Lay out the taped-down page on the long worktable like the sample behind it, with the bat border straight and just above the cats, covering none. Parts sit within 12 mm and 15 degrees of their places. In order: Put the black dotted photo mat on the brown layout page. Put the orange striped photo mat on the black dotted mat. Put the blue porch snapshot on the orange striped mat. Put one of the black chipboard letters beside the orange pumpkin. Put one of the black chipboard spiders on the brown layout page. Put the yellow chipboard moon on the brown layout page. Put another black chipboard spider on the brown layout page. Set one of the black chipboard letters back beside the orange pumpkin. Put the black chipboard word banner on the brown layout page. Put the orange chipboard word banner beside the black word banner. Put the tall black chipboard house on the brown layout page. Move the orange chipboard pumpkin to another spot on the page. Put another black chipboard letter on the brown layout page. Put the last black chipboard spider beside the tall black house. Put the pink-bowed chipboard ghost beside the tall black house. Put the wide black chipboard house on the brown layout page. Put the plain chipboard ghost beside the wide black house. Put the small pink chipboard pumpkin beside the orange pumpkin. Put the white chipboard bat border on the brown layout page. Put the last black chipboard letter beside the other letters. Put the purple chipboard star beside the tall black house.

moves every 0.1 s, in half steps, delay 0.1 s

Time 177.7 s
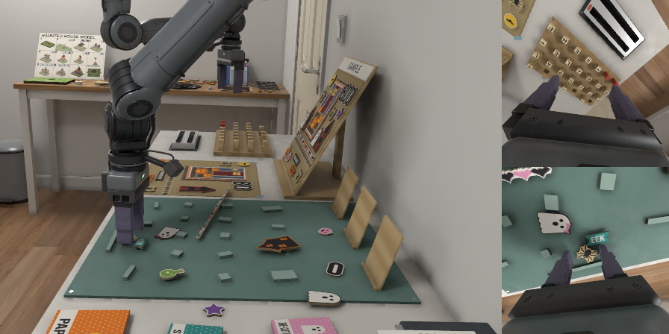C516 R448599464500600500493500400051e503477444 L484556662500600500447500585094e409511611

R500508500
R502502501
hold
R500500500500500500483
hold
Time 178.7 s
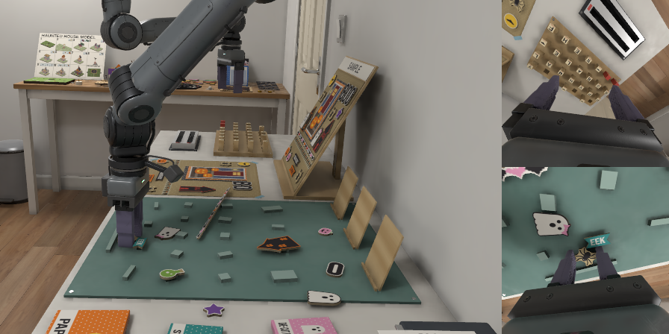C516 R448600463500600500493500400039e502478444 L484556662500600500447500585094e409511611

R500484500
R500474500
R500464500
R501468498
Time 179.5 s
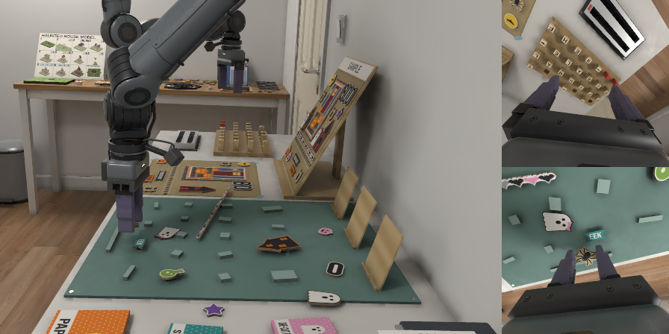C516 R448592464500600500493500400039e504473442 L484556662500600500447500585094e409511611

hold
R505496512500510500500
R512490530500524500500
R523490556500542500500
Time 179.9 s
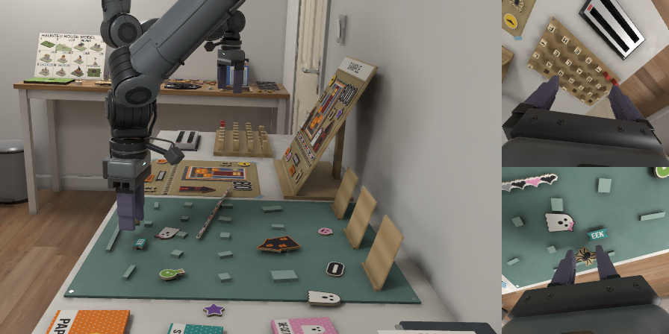C516 R449592466500600500487500401039e504473442 L484556662500600500447500585094e409511611

R533494581500560500500
R538498598500574500500
R541500606500580500500
R542500608500582500500e505522521
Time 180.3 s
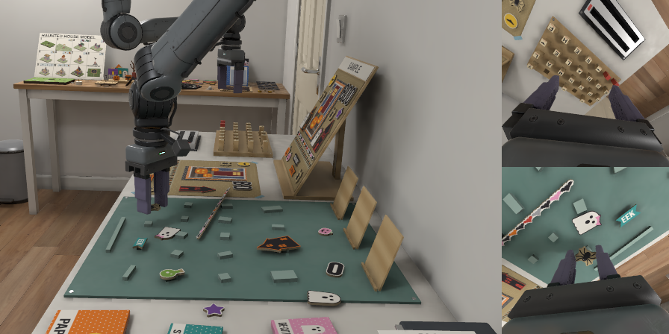C516 R456591484500600500442500418039e506473443 L484556662500600500447500585094e409511611

R542500608500584500500e502528523
R544500607500584500500
R543500607499584502500
R542500608499584502500
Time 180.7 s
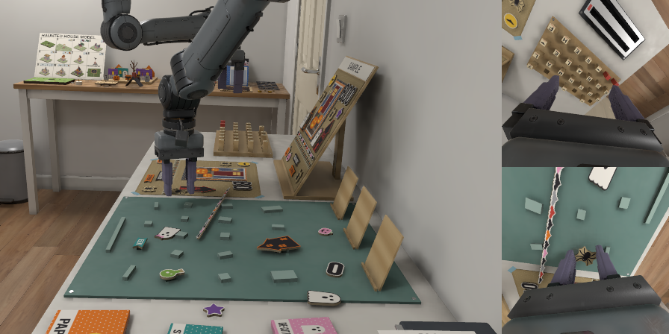C516 R467591512500600500403500477039e504482449 L484556662500600500447500585094e409511611

R542500608500584500500
R543506607500584500500
R543514607500584500500
R541518601500578500500
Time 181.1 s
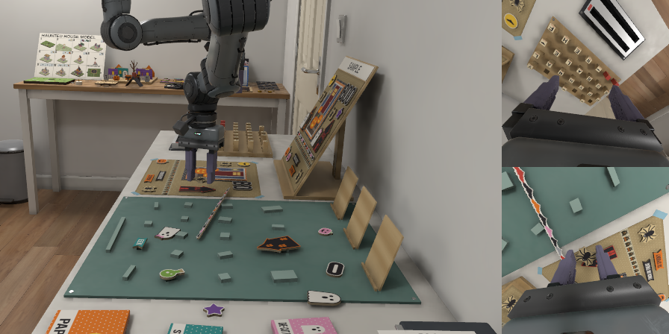C516 R475592533500600500406500533039e494492455 L484556662500600500447500585094e409511611

R536522590501568498500
R527524563501550498500
R519526539501530498500
R510522516500514500500
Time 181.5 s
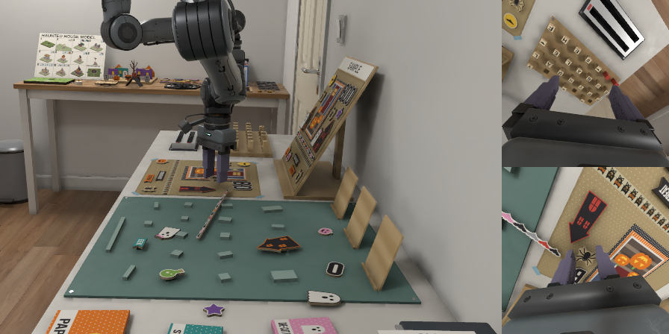C516 R482597550500600500430500571039e481503468 L484556662500600500447500585094e409511611

R504518504
R500514500
R499508502501498498510
R500502500500500500506
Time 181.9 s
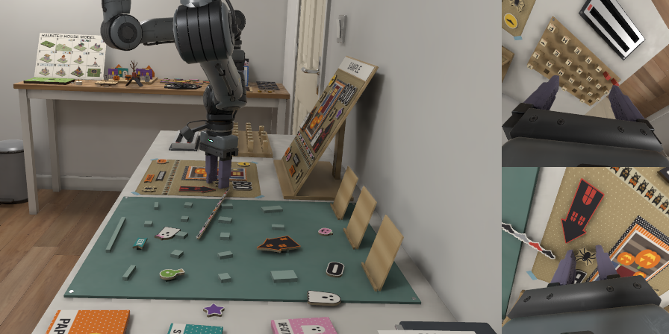C516 R483601551500600500433500574039e480505472 L484556662500600500447500585094e409511611

R500500500500500500500
hold
R500500500
hold
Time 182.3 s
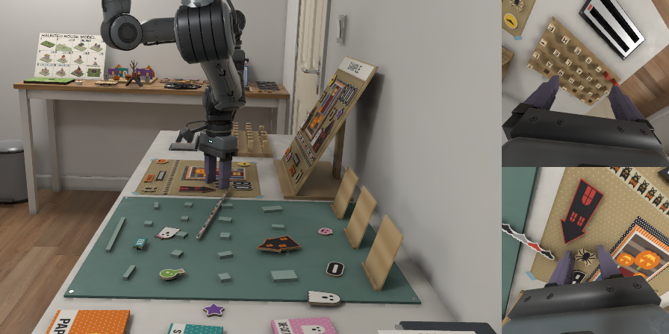C516 R482601551500600500432500574045e481505472 L484556662500600500447500585094e409511611

hold
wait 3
R500492500
R499482497500502500521
R496474485500506500500
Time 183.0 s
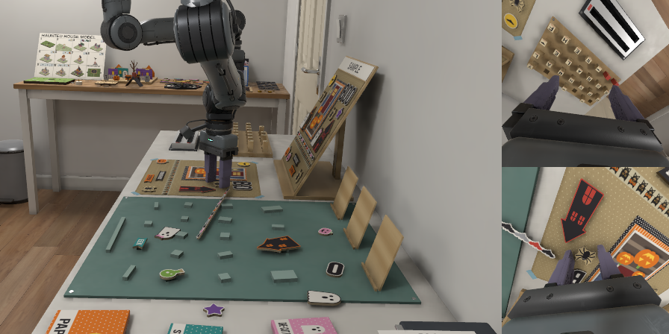C516 R483599551500600500433500574045e481504472 L484556662500600500447500585094e409511611

R491470469500510500500
R488470440500520500500
R480474416500530500500e488456422
R475480398500538500500e495442412
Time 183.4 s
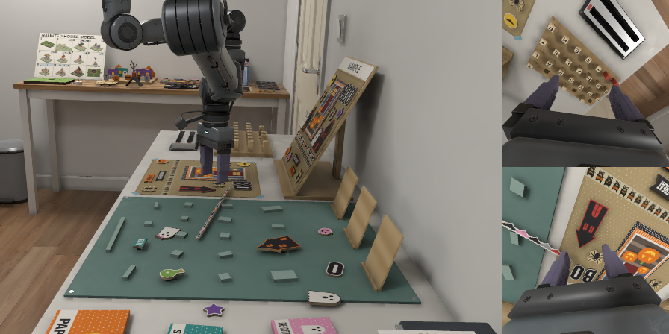C516 R480593541500600500442500582066e477501463 L484556662500600500447500585094e409511611

R475486389500540500500e499434412
R474494386500542500500
R472500387500542500500
R472500387500540500500
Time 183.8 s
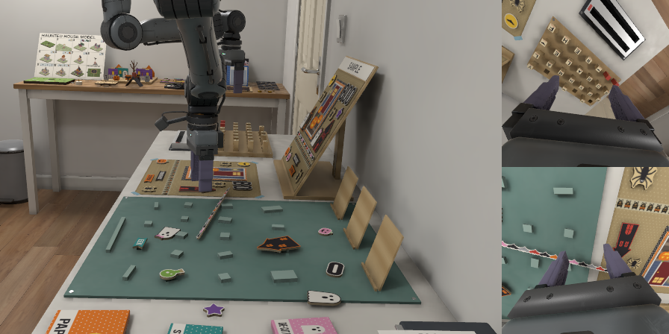C516 R474590516500600500471500596066e476487444 L484556662500600500447500585094e409511611

R474500386500540500500
R474500386500542500500
R474500391500542500500e505436462
R476502396498538499500e508444471
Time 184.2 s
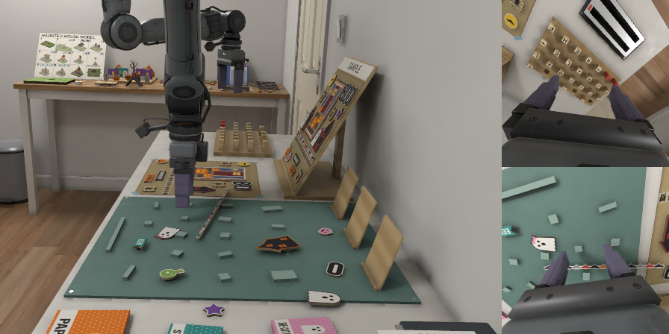C516 R468590488499600500506500600066e476467429 L484556662500600500447500585094e409511611

R480504407498532499500
R482508433500524500500
R489512459500514500500
R496510482500506500500
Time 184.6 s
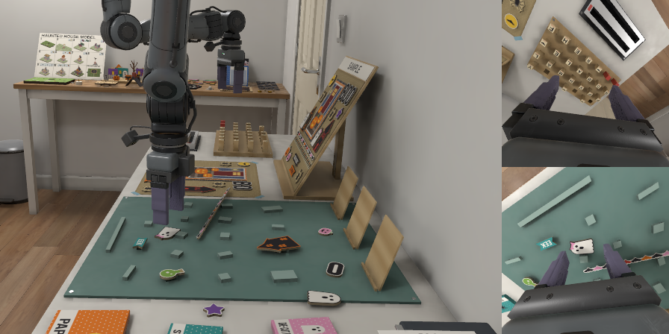C516 R464592473500600500524500597066e476461426 L484556662500600500447500585094e409511611

R500502496500502500500
R500500500
hold
R499502502
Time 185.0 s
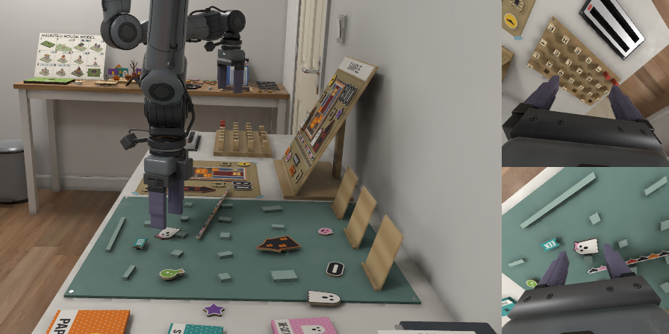C516 R464592472500600500526500597066e476460426 L484556662500600500447500585094e409511611

R501516503
R502530501
R499532502
R500526500
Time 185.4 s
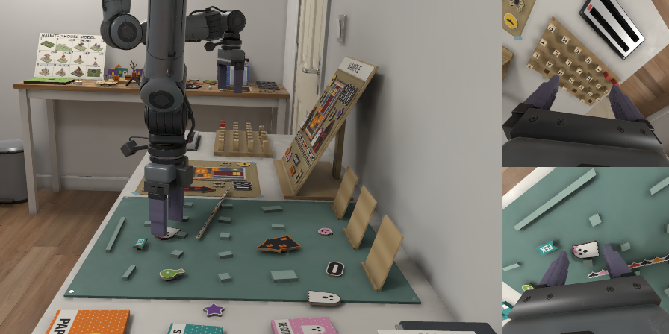C516 R464597472500600500526500597066e474463427 L484556662500600500447500585094e409511611

R498516499
R500508500
hold
hold
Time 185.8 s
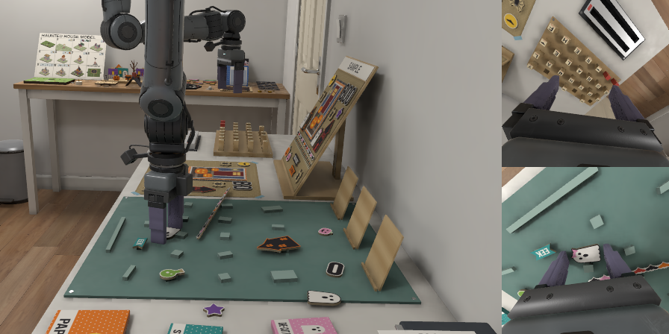C516 R464600472500600500526500597066e472466428 L484556662500600500447500585094e409511611

R500500500500500500483
hold
hold
hold
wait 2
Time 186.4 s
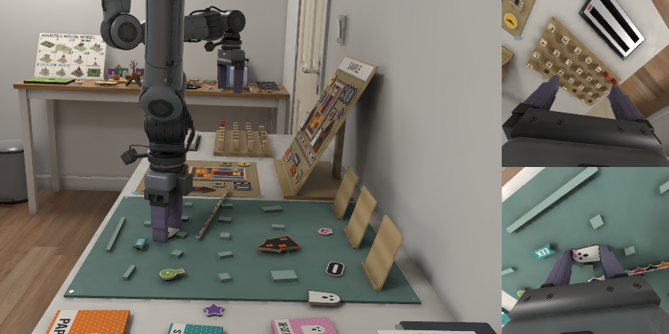C516 R464600472500600500526500597053e472466428 L484556662500600500447500585094e409511611

R500498500500500500495
R500490500
R500480500
R500468500
R500462500
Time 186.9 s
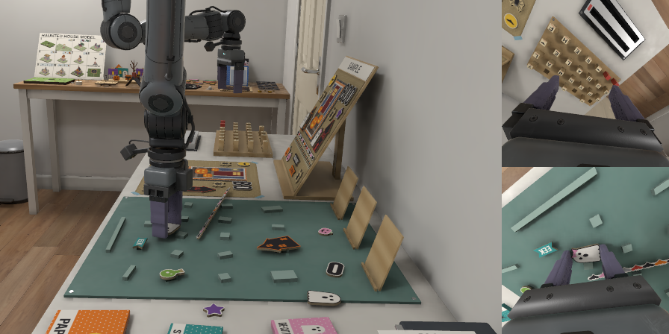C516 R464597472500600500526500597053e473464427 L484556662500600500447500585094e409511611

R500476500
hold
hold
hold
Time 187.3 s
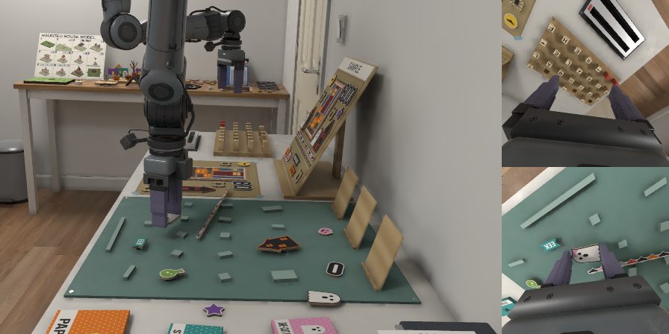C516 R464592472500600500526500597053e475461426 L484556662500600500447500585094e409511611

R503496513500490500500
R502490532500478500500
R503490562500460500500
R502494586500444500500
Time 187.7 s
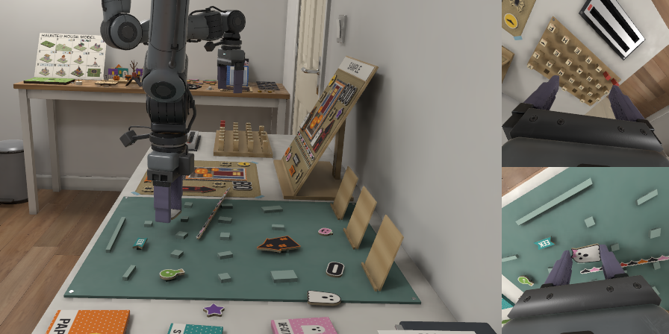C516 R464591477500600500514500599053e476461426 L484556662500600500447500585094e409511611

R503498605500432500500
R504500612500424500500
R505500615500422500500e514570547
R503500614500424500500e521570556
